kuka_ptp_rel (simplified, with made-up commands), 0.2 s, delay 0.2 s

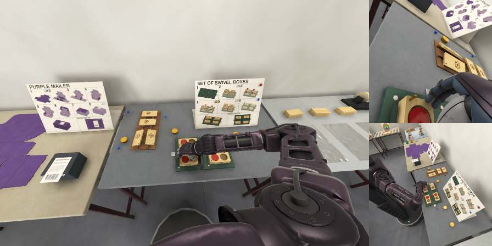R joints 50 61 -89 122 34 -40 34, 384 -126 55, 0 0 -100, 71 71 0, 43, tips 13 13 104, 20 68 105, 5 68 105, -8 34 55, -18 33 50. Torso joints 706. Base. Camera 124 -29 645, 62 -22 -76, -33 -94 0

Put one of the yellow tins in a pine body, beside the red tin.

PTP_REL {A1 3.17, A2 -1.97, A3 2.46, A4 -3.63, A5 4.21, A6 -2.90, A7 1.48}
GRIP(51.1)
